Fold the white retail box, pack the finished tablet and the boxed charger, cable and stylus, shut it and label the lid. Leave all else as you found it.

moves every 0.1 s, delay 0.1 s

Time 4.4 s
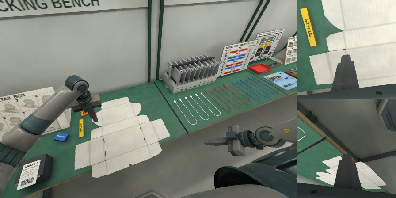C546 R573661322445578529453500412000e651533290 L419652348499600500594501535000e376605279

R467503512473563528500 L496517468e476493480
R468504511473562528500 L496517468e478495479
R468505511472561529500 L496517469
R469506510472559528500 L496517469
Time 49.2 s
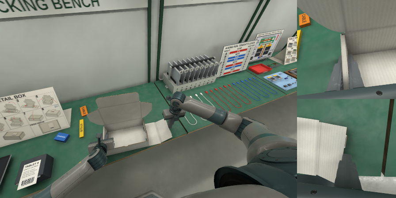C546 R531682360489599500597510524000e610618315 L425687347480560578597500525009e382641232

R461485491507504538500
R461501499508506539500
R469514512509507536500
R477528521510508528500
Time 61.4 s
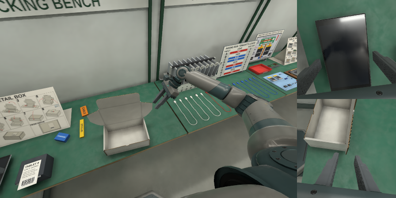C546 R507648377445582484474502597039e608599332 L290680282500600500593500537128e340588216

hold
hold
hold
L497503498502500494500
L494507497504500489500
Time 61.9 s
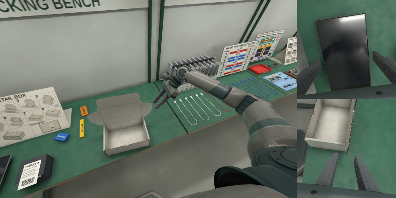C546 R507648377445582484474502597039e608599332 L290680282500600500593500537128e340588216

L495513497505500489500
L498516498
L502512499
L504506500500500500500
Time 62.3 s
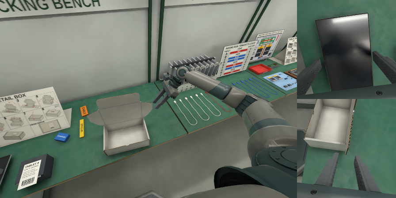C546 R507648377445582484474502597039e609599332 L289685281511599505592488537128e342592223

L508501502
L510500503499500502500
L509501502498500504500
L506501501498500506500
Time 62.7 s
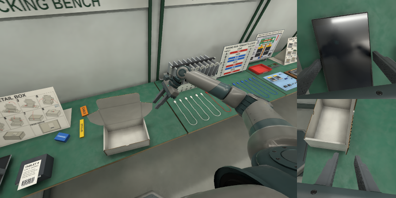C546 R507648377445582484474502597039e608599332 L291686282510599504592489537128e342592221

L503502500497500508500
L501502499497500508500
L501501499498500506500
hold
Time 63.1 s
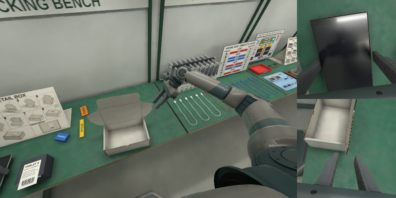C546 R507648377445582484474502597039e608599332 L291687282503600501593497537128e341592219

hold
hold
hold
L501499499500500500476
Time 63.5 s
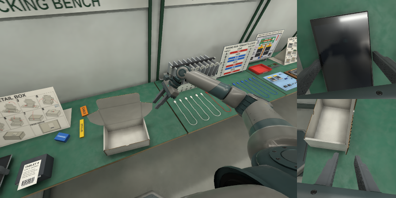C546 R507648377445582484474502597039e608599332 L291687282500600500593500537128e341592218

hold
hold
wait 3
L509481502500498501500e495489493
L519464506500495501500e491480486
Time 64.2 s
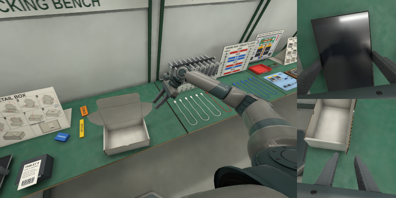C546 R507648377445582484474502597039e608599332 L291687282500600500593500537124e341592218

L535453512500491501500
L550453515500488499500
L561458519500486499500
L565461521500485499500
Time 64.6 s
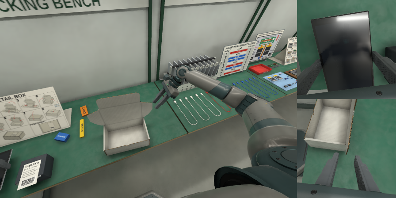C546 R507647377445582484474502597039e609599332 L302674286499600500589501546124e339585212

L566464522500485499500
L565464521500484499500
L566466521500484499500
L567469521501484499500
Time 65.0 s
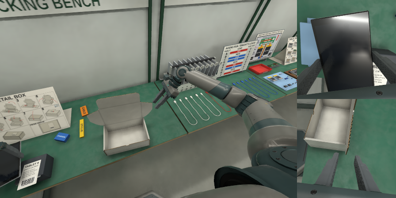C546 R507647377445582484474502597039e608599332 L323664293499600500579501561124e338582210

L568474522501484499500
L568479523500484499500
L570487524500484499500e507515532
L571493524500483500500
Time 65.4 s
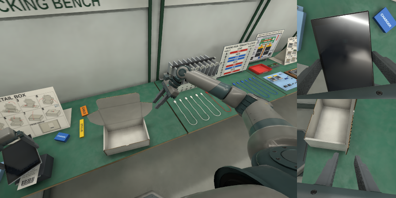C546 R507647377445582484474502597039e608599332 L346656302500600500565501576124e339585217

L572499523500483500500
L572502523500483500500
L572505523500483499500
L572506523500483499500
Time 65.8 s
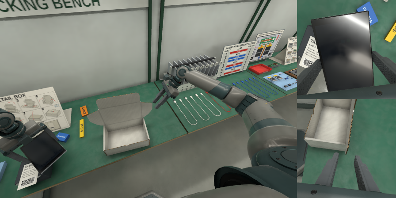C546 R507647377445582484474502597039e608599332 L366656309499600500552501586124e342591226

L572507523501483499500
L572507523500483499500
L572507523501484500500
L572506523500484500500e533520551
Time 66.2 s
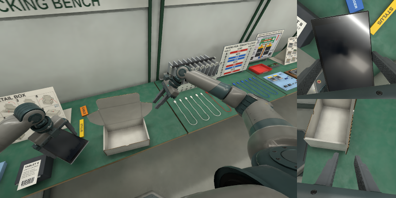C546 R507647377445582484474502597039e608599332 L392660318500600499532501595124e352603244

L571506523500484500500e533512552
L571506523500483500500e535509552
L571506523501483499500e536505552
L571507523501483499500e541508550
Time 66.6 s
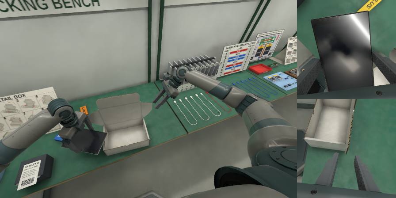C546 R507648377445582484474502597039e608599332 L415662325499600499513501599124e363608260

L571506523501483499500e546511547
L571507523500483499500e553515545
L571506523501483500500e557517541
L571507523501483500500e560516539
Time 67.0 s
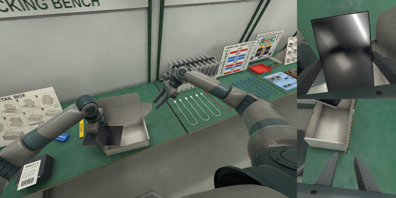C546 R507647377445582484474502597039e608599332 L437665334500600499494501600124e378612275

L571506523501483500500e562514536
L567506521501484500500e561511532
L549503515501488499500
hold
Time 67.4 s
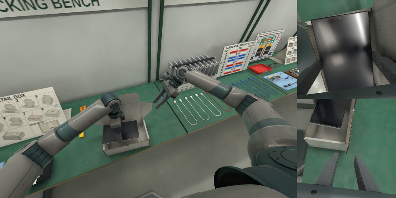C546 R506647376445582484474502597039e608599332 L459668341500600499476501597124e397616285

hold
hold
L499498498500500500500
hold
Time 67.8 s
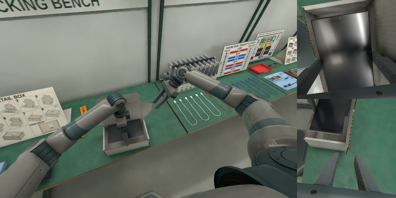C546 R506647376445582484474502597039e608599332 L461668342501600500474500596124e399616286

hold
L500502499
L499508499500500501500
L499518498
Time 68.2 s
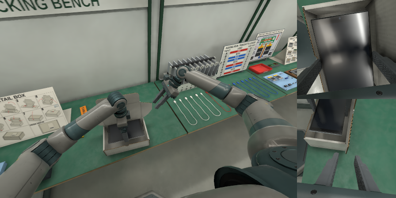C546 R506647377445582484474502597039e608599332 L461669342500600500474500596124e399617286

L499527498
L499534498
L499537499
L499537499e505511493
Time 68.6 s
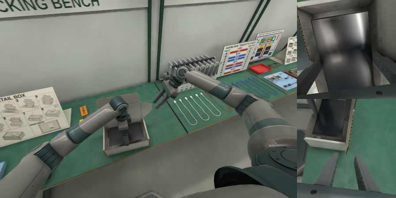C546 R506647377445582484474502597039e608599332 L461677342499600499474501596124e400619284

L499536499e505510493
L499527499e504507495
L499518499e504505497
L500511498e503503498
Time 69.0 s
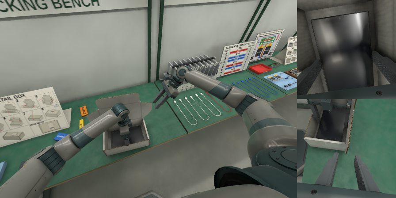C546 R506647377445582484474502597039e608599332 L461689342499600499474500596124e402623281

L500508498
hold
hold
hold
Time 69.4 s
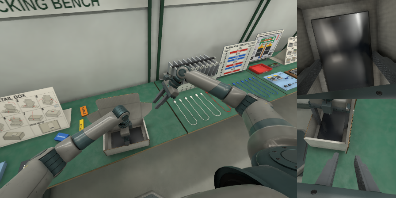C546 R506648377445582484474502597039e608599332 L461692342499600500474500596124e402624281

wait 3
L499497498
hold
L499497498
hold
hold
L499499499500500500514
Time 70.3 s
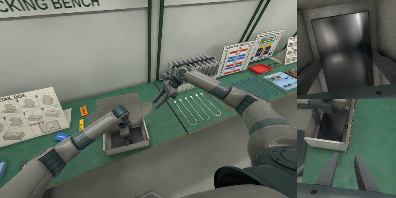C546 R506648377445582484474502597039e608599332 L461692342499600500474500596124e402624280

hold
hold
hold
L499491498
L499469498
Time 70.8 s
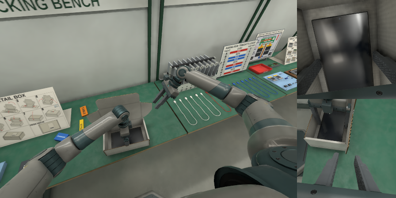C546 R506648377445582484474502597039e608599332 L460692342499600499474500596128e402624281

L498448498
L494438498500501500500e487478514
L485443496500502500460e481478510
L472456493500504500460e473479503
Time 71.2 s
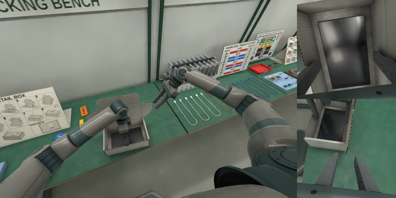C546 R506648377445582484474502597039e608599332 L459677341499600500474500597128e398619284

L459470490499505500460
L445485488499506500490
L436496486499508500500
L430502485500508500500
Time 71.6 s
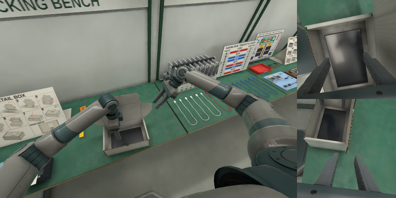C546 R506648377445582484474502597039e608599332 L449668339499600500479500598083e389615281

L428504485500509500500e450487465
L427505484500509500500e451485464
L428505484500509500500e454483464
L428505485500509500500
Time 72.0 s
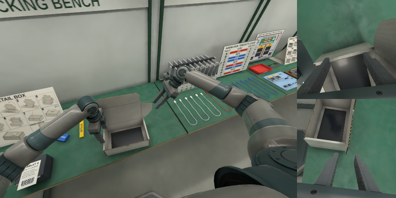C546 R507648377445582484474502597039e608599332 L427669335499600500488500599083e373612270

L428505486500509500500
L427505489500509500500
L428505493500508500500
L429505499500508500500
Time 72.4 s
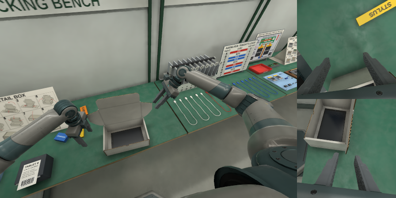C546 R507647377445582484474502597039e608599332 L404671330499600500499500600083e360606257

L429505506500508500500
L430504513500508501500e488483495
L431504519500507501500e492482503
L431503522500507501500e497485510
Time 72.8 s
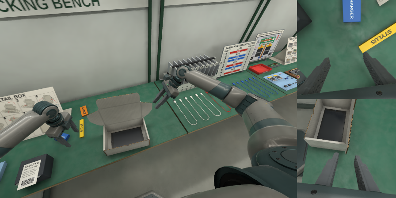C546 R507647377445582484474502597039e608599332 L378673332500600499509501600083e353600251

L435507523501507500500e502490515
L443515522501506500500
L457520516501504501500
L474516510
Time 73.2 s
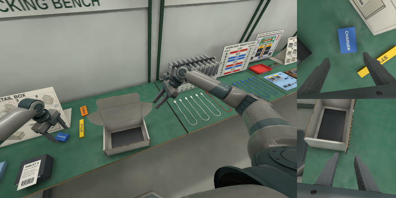C546 R507647377445582484474502597039e608599332 L358676339501600499516501599083e354597255

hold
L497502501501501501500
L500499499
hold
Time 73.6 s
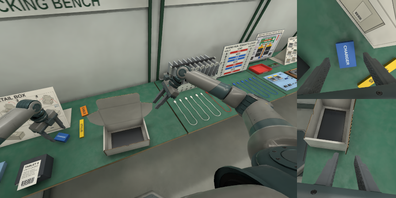C546 R507648377445582484474502597039e608599332 L353680341499600500517500598083e355598256

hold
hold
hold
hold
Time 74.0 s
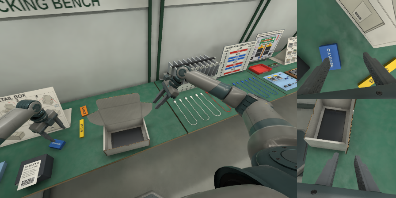C546 R507648377445582484474502597039e608599332 L353680341499600500518500598083e355598256

L494499482
L488500465
L481500450
L481500447500500499500
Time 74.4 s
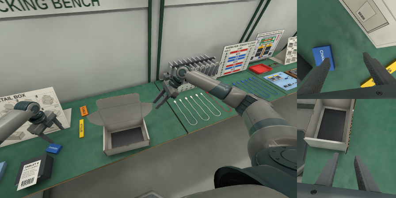C546 R507648376445582484474502597039e608599331 L351680335499600500518500598083e351598248

L486500461
L493500478
hold
R501500500
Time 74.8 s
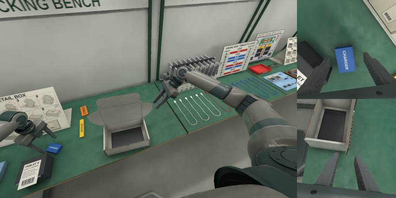C546 R507647377445582484474502597039e608599332 L347680324500600500518500598083e347597240

hold
hold
hold
hold
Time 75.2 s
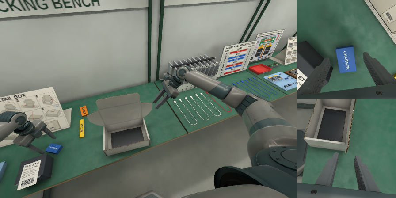C546 R507648377445582484474502597039e608599332 L347680323500600500518500598083e347597239

L501499499
hold
hold
L500505498
L498511498
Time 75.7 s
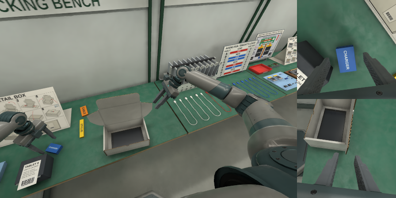C546 R507648377445582484474502597039e608599332 L347680323500600500518500598083e347597239

L498519498
L498524499
L499527499
L500526499
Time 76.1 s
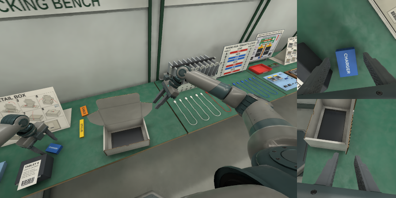C546 R507648377445582484474502597039e608599332 L346686323500600500518500598083e348599240

L501518499e505506506
L501509499
hold
hold
